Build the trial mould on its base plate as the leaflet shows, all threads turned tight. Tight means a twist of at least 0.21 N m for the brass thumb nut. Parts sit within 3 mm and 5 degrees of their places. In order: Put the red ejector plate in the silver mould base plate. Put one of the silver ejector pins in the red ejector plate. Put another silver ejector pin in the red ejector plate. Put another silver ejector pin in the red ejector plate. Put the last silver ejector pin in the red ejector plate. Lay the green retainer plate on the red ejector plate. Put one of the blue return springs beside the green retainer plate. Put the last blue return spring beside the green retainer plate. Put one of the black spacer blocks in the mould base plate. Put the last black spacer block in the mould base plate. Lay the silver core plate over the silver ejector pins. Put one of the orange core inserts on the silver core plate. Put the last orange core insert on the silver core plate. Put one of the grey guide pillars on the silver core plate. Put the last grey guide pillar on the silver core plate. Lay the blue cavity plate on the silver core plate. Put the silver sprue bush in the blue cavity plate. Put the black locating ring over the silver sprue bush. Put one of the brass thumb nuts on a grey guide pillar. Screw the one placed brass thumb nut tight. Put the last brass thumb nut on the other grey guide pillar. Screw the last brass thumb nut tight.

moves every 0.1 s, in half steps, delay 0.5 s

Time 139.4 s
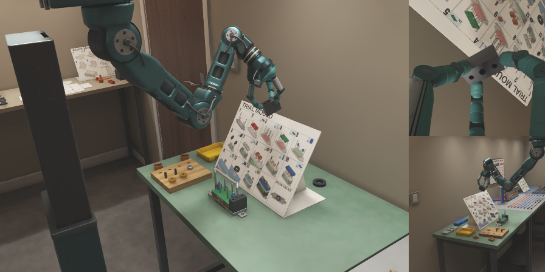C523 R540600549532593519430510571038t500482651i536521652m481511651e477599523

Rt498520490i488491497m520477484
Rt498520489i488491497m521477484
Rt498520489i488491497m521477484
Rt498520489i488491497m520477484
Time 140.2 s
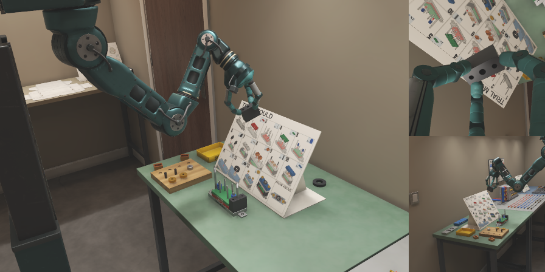C523 R530601544532593519430509571038t500482651i536521652m481511651e466599517

Rt498520489i488491497m520477484
R493508499499500501500t498520489i488491497m520477484
R486526498495498506500t498520489i488491497m520477484
R473548500491494510500t498520489i488491497m520477484
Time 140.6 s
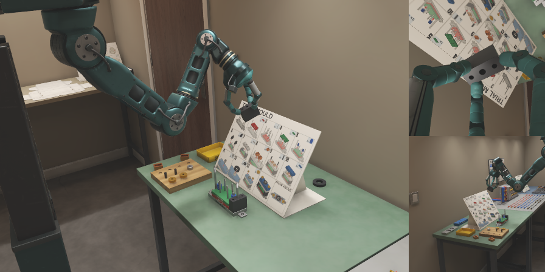C523 R529601544532593519430510571038t500482651i536521652m481511651e465599517

R463568505489490515500t498520489i488491497m520477484
R452578508487488518500t498520489i488491497m520477484
R445578510487488518500t498520489i488491497m520477484
R442576510488486516500t498520489i488491496m520477484
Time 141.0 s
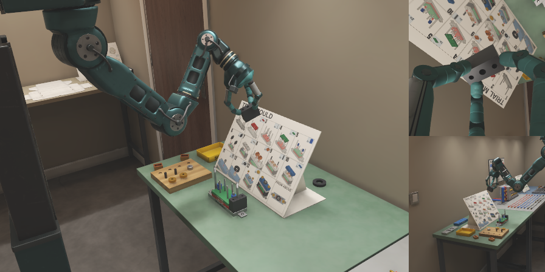C523 R528602544531593518430509571038t500482651i536521652m481511651e464600517

R440574510488484516500t498520489i488491496m520477484
R435570509488484516500t498520489i488491497m520477484
R434568508488484516500t498520489i488491497m520477484
R446560506491486513500t498520489i488491497m520477484
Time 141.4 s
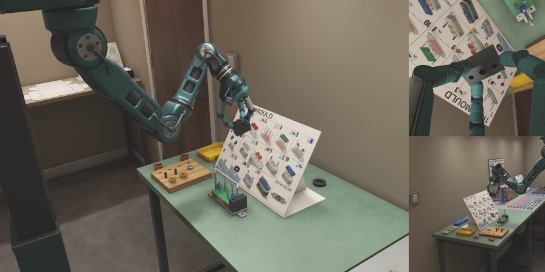C523 R518620545517598511423507564038t500482651i536521652m481511651e457605514

R468546503493492507500t498520489i488491497m520477484
R486530501496496504500t498520489i488490497m520477484
R496518499t498520489i488490497m520477484
R501510499t498520489i488490497m520477484
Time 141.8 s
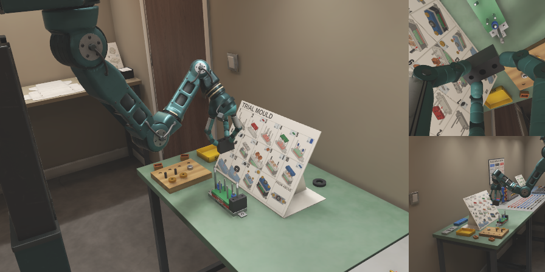C523 R506634547506600504416503555038t500482651i536521651m481511651e448610511

Rt498520489i488490497m520477484
R500498500t498520489i488490496m520477484
Rt498520489i488490496m520477484
Rt498520489i489490496m520477484
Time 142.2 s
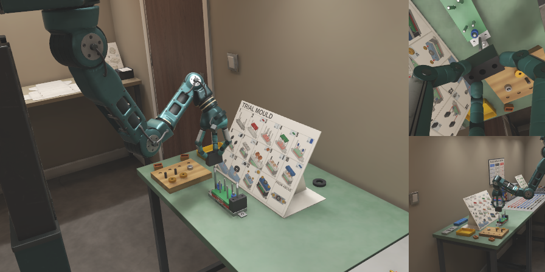C523 R499643547500600500413500550038t500482651i536521652m481511651e445612509

R500500500t498520489i489490497m520477484
R501502499499502499500t498520489i489490497m520477484
R501504499t498520489i489490497m520477484
R500506500t498520489i489490497m520477484
R500508500t498520489i489490497m520477484
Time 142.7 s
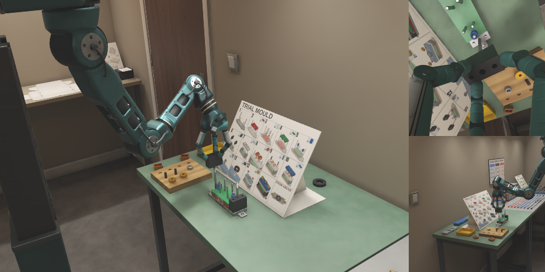C523 R499644547500600500413500550038t500482651i536521651m481511651e445612509

R500510500t498520489i489490497m520477484
R500510500t498520489i489490497m520477484
R500508500t498520489i489490497m520477484
R500508500t498520489i489490497m520477484
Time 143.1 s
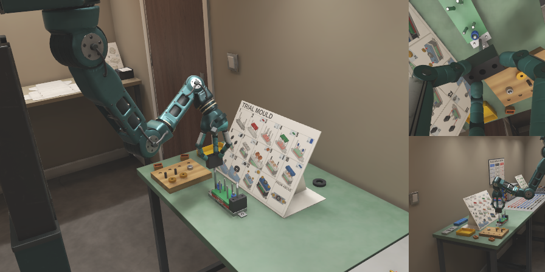C523 R500645547501600499414501551038t500482651i536521651m481511651e445612509

R499508499t498520489i489490497m520477484
R499508499t498520489i489490497m520477484
R500510500t498520489i489490497m520477484
R500510500t498520489i489490497m520477484
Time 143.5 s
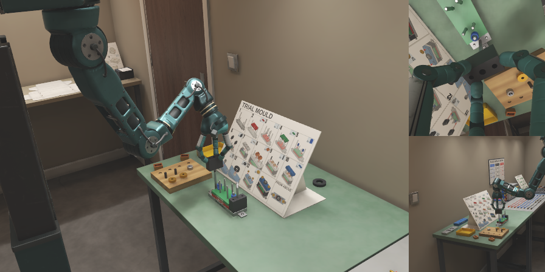C523 R500647547501600499414501550038t500482651i536521651m481511651e445612509

R500508500t498520489i489490497m520477484
R500508500t498520489i489490497m520477484
R500510500t498520489i489490497m520477484
Rt498520489i489490497m520477484
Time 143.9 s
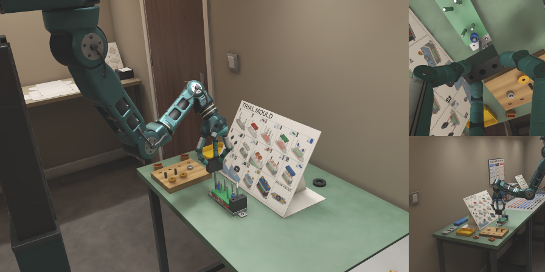C523 R499649547501600499414501550038t500482651i536521651m481511651e444613508

R500502500t498520489i489490497m520477484
Rt498520489i489490497m520477484
Rt498520489i489490497m520477484
Rt498520489i489490496m520477484
